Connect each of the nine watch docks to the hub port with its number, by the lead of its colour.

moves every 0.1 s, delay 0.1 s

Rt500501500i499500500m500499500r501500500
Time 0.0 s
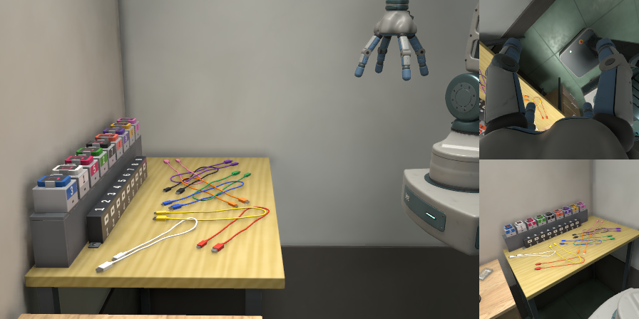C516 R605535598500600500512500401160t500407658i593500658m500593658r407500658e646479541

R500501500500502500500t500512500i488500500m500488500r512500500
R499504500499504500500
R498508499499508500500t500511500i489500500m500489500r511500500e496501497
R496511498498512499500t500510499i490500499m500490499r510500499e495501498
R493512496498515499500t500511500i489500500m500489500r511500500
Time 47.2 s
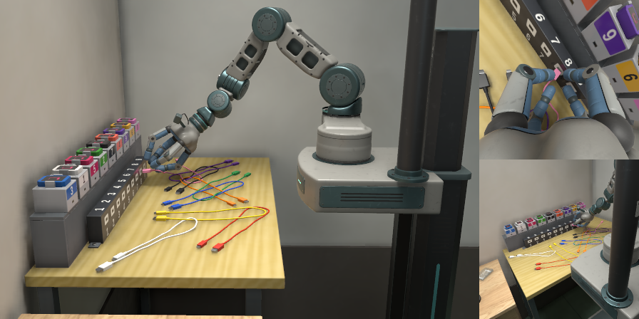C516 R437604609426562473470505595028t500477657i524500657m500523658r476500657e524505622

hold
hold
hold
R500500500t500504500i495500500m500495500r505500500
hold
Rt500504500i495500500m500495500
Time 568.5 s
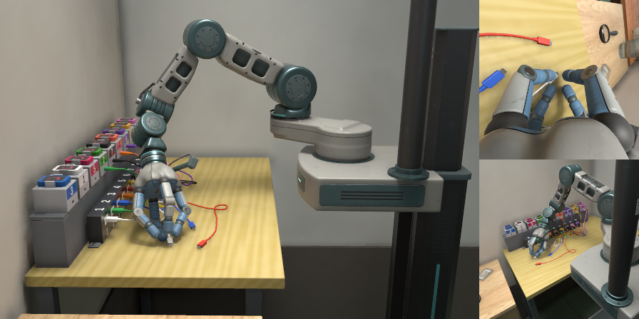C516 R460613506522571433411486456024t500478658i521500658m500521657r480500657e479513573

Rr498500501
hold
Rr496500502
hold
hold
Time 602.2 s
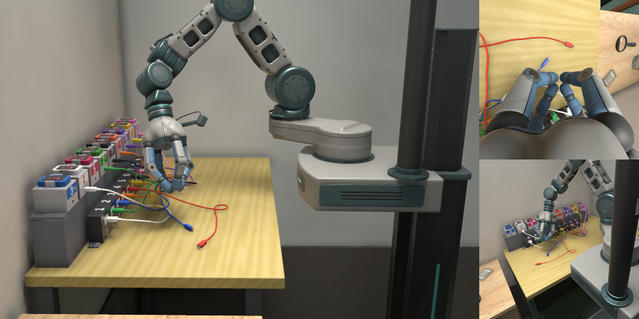C516 R463594527524587457427487433012t500485657i515500657m500515657r484500657e494492577

R502513511504484498500t500498500
R501512508503487499500e489512497
R500511506503490499500
R500508504502493499500
R500505501501496500500
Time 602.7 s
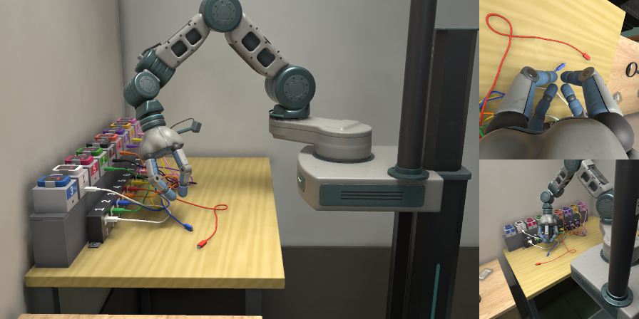C516 R463600531534588468443493418016t500482657i517500657m500518657r483500657e488497575

R500503500501498500500
hold
hold
hold
R502501497498500499500
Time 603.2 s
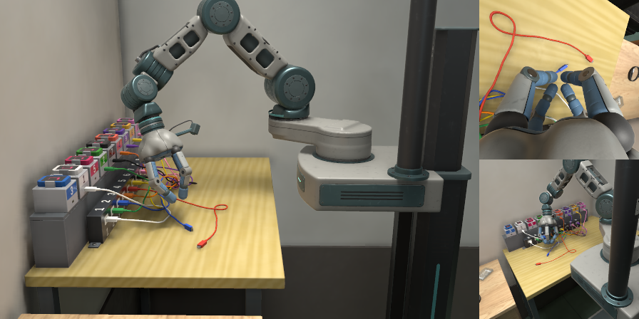C516 R463601532535589470445494417016t500483657i517500657m500518657r483500657e488498575

R504504493496500498500
R505508489493500495500
R505511486491500493500
R503513487490501492500
R501513488491501492500
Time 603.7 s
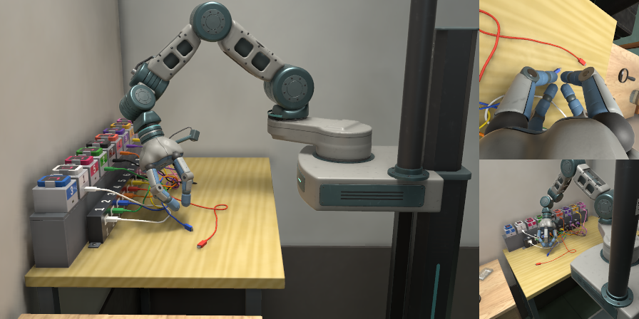C516 R466605526543581459444489418016t500483657i517500657m500518657r483500657e480505574

R500513491493500494500
R500513493495500496500
R501511496
R500508498
R500505499
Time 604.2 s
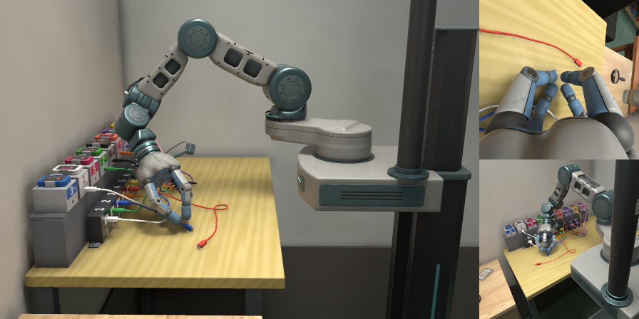C516 R466611522548574453443487419016t500483657i517500657m500518657r483500657e474513574

R500504500
R500504500
R500503500
R501502501
R502502502
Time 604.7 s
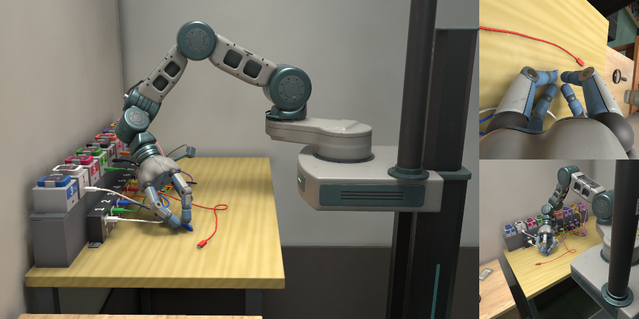C516 R466612522548574454443487419015t500483657i517500657m500518657r483500657e474514574

R503502502
R503502503t500498501
R504502503t500496502
R504502503
R503503503t500495503
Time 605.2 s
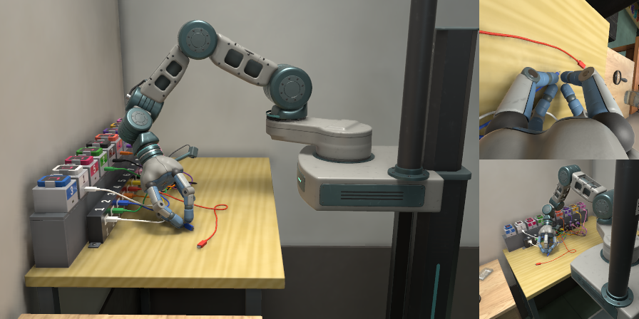C516 R468613524548574453442487419016t500483657i517500657m500518657r483500657e474513575

R503503502
hold
Rt500501499
Rt500502499
Rt500502499
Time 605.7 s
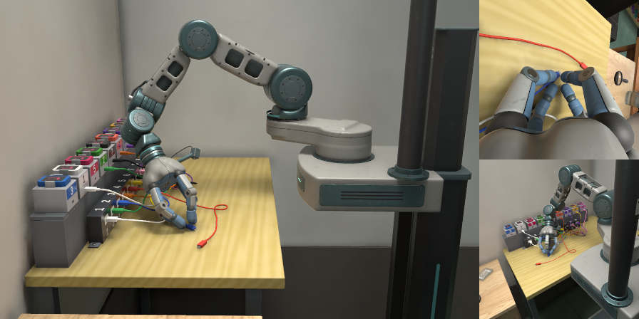C516 R469613524548574453442487419017t500481658i517500657m500518657r483500657e475513575

hold
hold
hold
R500501501
R500502501t500506499i495500500m500496500r504500500
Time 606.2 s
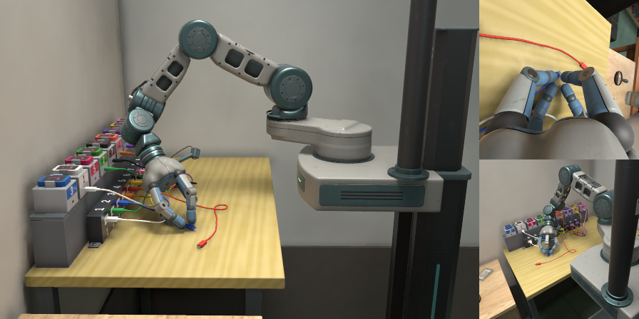C516 R469614524548574454443487419016t500482658i517500657m500518657r483500657e475513575

R500503500
R500503500i495500500r498500501
R501504500t500500499i495500500m500496501
Rt500500499i495500500m500496500
R500505499i495500500m500495500
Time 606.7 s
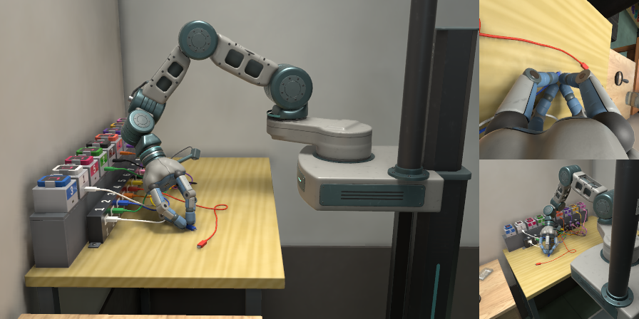C516 R469614525548574453443487419009t500485657i511500658m500513658r485500656e474513575

Ri494500499m500494499
R500504500t500499500i493500499m500494499
R500502500t500499501i492500499m500493499
R500498500m500492499
R501492499t500499501i492500498m500491498
R502487498t500501499i492500496m500493496r499500500
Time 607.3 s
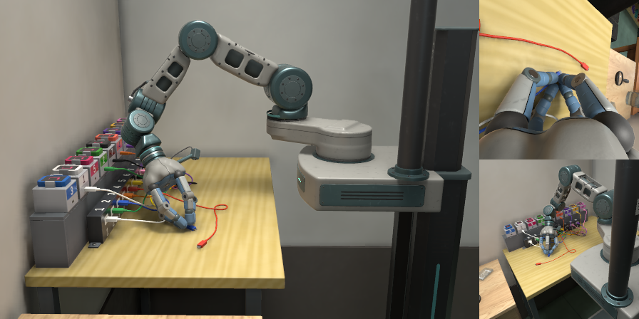C516 R469613525548574454442487419008t500484658i509500661m500511660r483500657e475512575

R502484497t500510495i478500487m500480488r514500493
R503483497t500505500i496500496m500494497r504500500
R504484496t500503501i497500497
R504488496t500502501r500500502
R503492497t500505500m500494497r503500501
